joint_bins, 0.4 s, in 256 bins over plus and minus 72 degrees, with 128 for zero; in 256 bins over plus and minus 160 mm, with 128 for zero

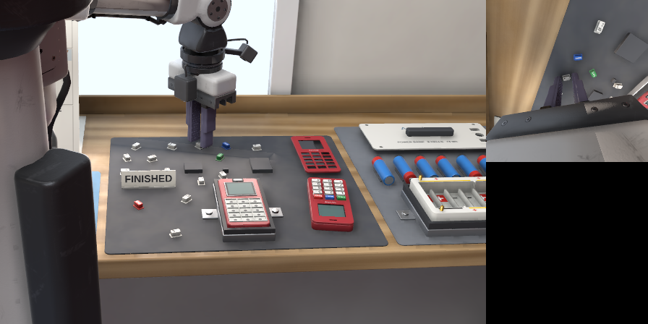R joints -47 96 103 74 80 79 -7, 846 111 21, 0 0 -100, -34 -94 0, 20. Torso joints 594. Base. Camera -142 -391 554, 82 35 -46, 42 -91 5

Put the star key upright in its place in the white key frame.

128 128 128 128 128 127 128 47 128 128 128 128
